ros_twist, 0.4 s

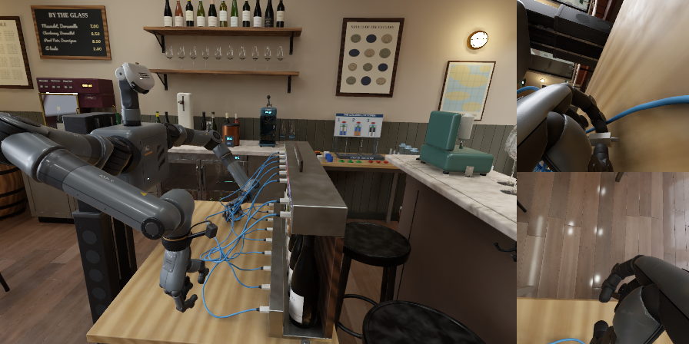R 425 -462 179, 34 49 -80, -41 -69 -60, 12, tips 17 26 108, 26 66 109, 6 44 75, -13 40 66. L 391 222 15, 6 -60 -80, 90 38 -22, 1, tips 16 -33 107, 25 -57 108, 6 -45 64, -13 -42 57. Base. Camera 601 -997 636, -7 96 -28, 100 8 2

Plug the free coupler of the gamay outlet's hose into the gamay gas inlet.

right_twist: {linear: {x: 0.000, y: 0.000, z: 0.000}, angular: {x: 0.00, y: 0.00, z: 0.00}}
right_gripper: {position: 0.012}
right_thumb: {thumb_x: 0.000, thumb_y: 0.000, thumb_z: 0.000}
right_index: {index_x: 0.000, index_y: 0.000, index_z: 0.000}
right_middle: {middle_x: 0.000, middle_y: 0.000, middle_z: 0.000}
right_ring: {ring_x: 0.000, ring_y: 0.000, ring_z: 0.000}
left_twist: {linear: {x: -0.015, y: 0.106, z: 0.076}, angular: {x: 0.05, y: 0.02, z: 0.04}}
left_gripper: {position: 0.000}
left_thumb: {thumb_x: 0.000, thumb_y: 0.000, thumb_z: 0.000}
left_index: {index_x: 0.000, index_y: 0.000, index_z: 0.000}
left_middle: {middle_x: 0.000, middle_y: 0.000, middle_z: 0.000}
left_ring: {ring_x: 0.000, ring_y: 0.000, ring_z: 0.000}
cmd_vel: {linear: {x: 0.000, y: 0.000}, angular: {z: 0.000}}
